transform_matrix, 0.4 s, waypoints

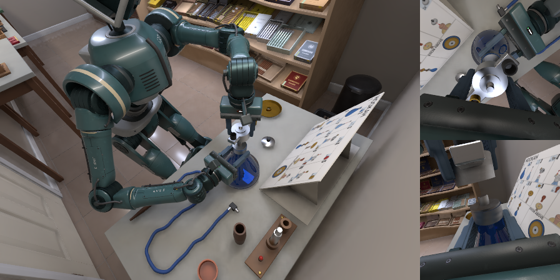R 467 -128 160, 44 90 0, 90 -44 0, 46. L 464 -118 247, -1 -1 -100, -98 -18 1, 57. Base. Camera 575 -519 722, -31 55 -77, 93 36 -11
right matrix: -0.005 0.900 0.436 0.467 -0.002 -0.436 0.900 -0.128 1.000 0.003 0.004 0.160; gripper: 0.046
left matrix: 0.176 -0.984 -0.006 0.464 -0.984 -0.175 -0.012 -0.118 0.011 0.008 -1.000 0.247; gripper: 0.057
base: 0.000 0.000 0.000

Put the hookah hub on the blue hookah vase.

right matrix: -0.003 0.901 0.434 0.466 0.004 -0.434 0.901 -0.127 1.000 0.005 -0.002 0.158; gripper: 0.036
left matrix: 0.169 -0.986 -0.008 0.463 -0.986 -0.168 -0.007 -0.129 0.005 0.009 -1.000 0.232; gripper: 0.047
